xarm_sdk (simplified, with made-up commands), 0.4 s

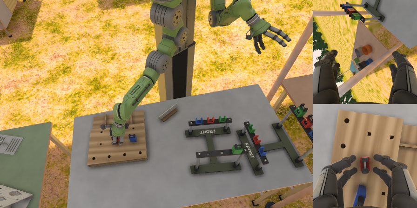R 171 -656 86, -13 -34 -93, -94 35 0, 41, tips 18 -28 146, 18 29 146, -18 28 146, -18 -28 147. L 406 194 413, 73 26 -63, -66 3 -75, 126, tips 18 74 147, 18 -74 147, -18 -74 147, -18 74 147. Base. Camera 784 -699 1139, -51 28 -81, 58 81 -9
right.set_servo_cartesian([170.9, -656.3, 85.6, -180.0, -21.5, -110.4])
right.set_gripper_position(275)
right.move_thumb(17.9, -28.1, 146.3)
right.move_index(18.4, 28.7, 146.4)
right.move_middle(-18.4, 28.1, 146.5)
right.move_ring(-18.4, -28.0, 146.7)
left.set_servo_cartesian([406.1, 194.4, 413.1, -129.9, 11.3, -79.9])
left.set_gripper_position(850)
left.move_thumb(18.4, 74.0, 146.6)
left.move_index(18.4, -74.1, 146.5)
left.move_middle(-18.4, -74.1, 146.5)
left.move_ring(-18.4, 74.1, 146.5)
base.move(0.0, 0.0, 0.0)

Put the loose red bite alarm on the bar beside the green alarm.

right.set_servo_cartesian([171.1, -656.5, 70.0, -179.8, -22.0, -110.0])
right.move_thumb(17.9, -28.0, 146.2)
right.move_index(18.4, 29.4, 146.4)
right.move_middle(-18.4, 28.3, 146.2)
right.move_ring(-18.4, -27.7, 146.0)
left.set_servo_cartesian([406.2, 194.2, 413.1, -129.9, 11.2, -79.9])
base.move(0.1, -0.1, 0.0)
